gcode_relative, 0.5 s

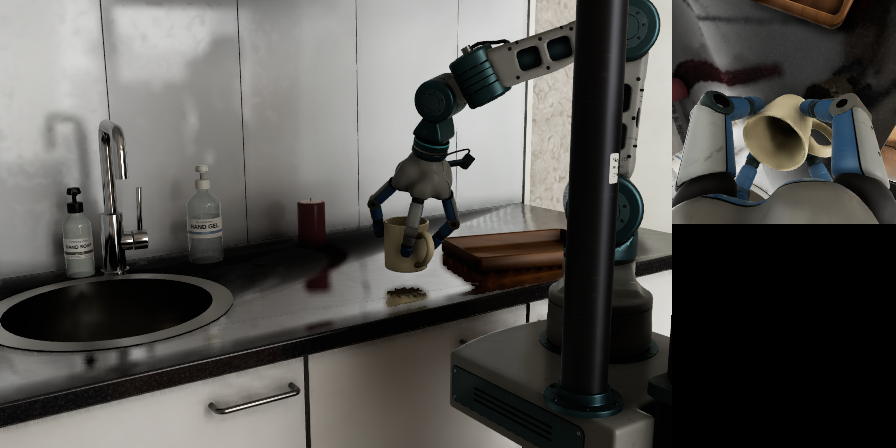R 454 32 981, 34 -1 -94, -71 65 -26, 73, tips 0 -47 157, 41 0 157, 0 46 157, -52 0 157. Camera -636 831 1286, 84 -50 -20, -51 -86 -2

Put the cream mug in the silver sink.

G91 G1 X20.3 Y104.4 Z13.3 A0.1 B0.0 C0.4 S58.3
